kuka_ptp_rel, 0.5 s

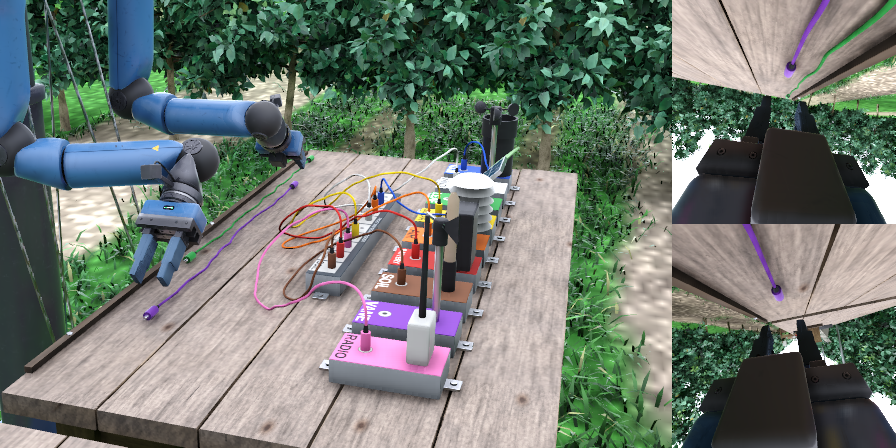R joints -15 -10 104 -53 -104 -82, 366 -317 68, 1 -80 -60, 100 0 3, 36. L joints -7 -12 106 -54 -98 -87, 354 363 68, -1 80 -60, -100 -3 -2, 36. Torso joints 736. Base. Camera 971 -1377 582, -27 90 -34, 96 29 1

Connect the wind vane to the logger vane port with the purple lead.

R: PTP_REL {A1 -0.36, A2 0.01, A3 -1.53, A4 -1.04, A5 0.27, A6 -0.07}
L: PTP_REL {A1 0.00, A2 -0.25, A3 -1.09, A4 -1.10, A5 0.43, A6 0.22}
